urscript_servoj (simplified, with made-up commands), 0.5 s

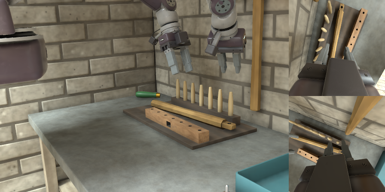R joints -2 55 15 63 -138 -24 114, 675 -110 194, 45 29 -85, 54 -84 0, 30. L joints -6 59 20 43 25 54 -91, 615 53 177, 5 -35 -94, -99 -13 0, 50. Torso joints 790. Base. Camera -1 -812 348, 46 85 -23, 87 -49 -5
right: servoj([-0.0289, 0.9598, 0.2637, 1.1011, -2.4097, -0.4203, 1.9832])
right: rq_move(173)
left: servoj([-0.1075, 1.0371, 0.3572, 0.7553, 0.4310, 0.9478, -1.5819])
left: rq_move(120)
set_torso([0.790])
set_base([0.000, 0.000, 0.0000])

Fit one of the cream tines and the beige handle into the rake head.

right: servoj([-0.0286, 0.9412, 0.2671, 1.1016, -2.4309, -0.4308, 2.0053])
left: servoj([-0.1072, 1.0158, 0.3582, 0.7676, 0.4285, 0.9546, -1.5782])
set_torso([0.749])
set_base([0.000, 0.000, -0.0002])
